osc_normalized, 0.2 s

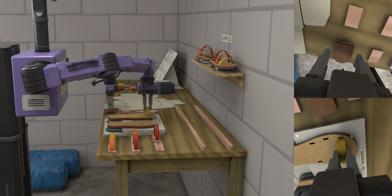R 517 160 82, 0 0 -100, 100 -2 0, 17. L 328 374 46, 0 0 -100, 3 -100 0, 60. Base. Camera 358 -1601 520, 9 97 -21, 100 -9 0

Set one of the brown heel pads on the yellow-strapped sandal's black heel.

[-0.001, 0.002, -0.037, 0.000, 0.000, 0.013, 0.99, 0.007, 0.001, -0.088, 0.000, 0.000, 0.000, -0.28, 0.000, 0.000, 0.000]
